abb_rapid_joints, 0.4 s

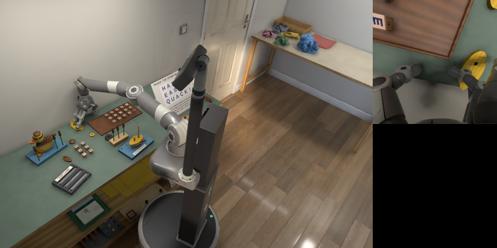R joints 27 86 69 38 -100 96 -105, 814 -119 846, 1 1 -100, 10 99 1, 58, tips 0 -42 166, 30 124 157, 0 40 168, -30 93 177. Torso joints 776. Base. Camera -350 1008 2202, 26 -70 -67, -90 -42 8
MoveAbsJ [26.9,86.2,69.4,37.5,-99.7,96.3,-105.1], vmax, fine, tool0;
g_MoveTo 58.1;
Set_thumb [0.0,-41.8,165.7];
Set_index [30.3,124.4,157.2];
Set_middle [0.0,39.6,167.7];
Set_ring [-30.3,92.8,177.1];
Set_torso [775.6];
Set_base [0.0,0.0,0.0];

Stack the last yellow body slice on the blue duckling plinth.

MoveAbsJ [21.0,88.0,67.9,27.6,-99.6,98.3,-109.6], vmax, fine, tool0;
g_MoveTo 57.3;
Set_thumb [0.0,-41.7,165.7];
Set_index [30.3,124.9,157.3];
Set_middle [0.0,39.3,167.6];
Set_ring [-30.3,82.4,181.4];
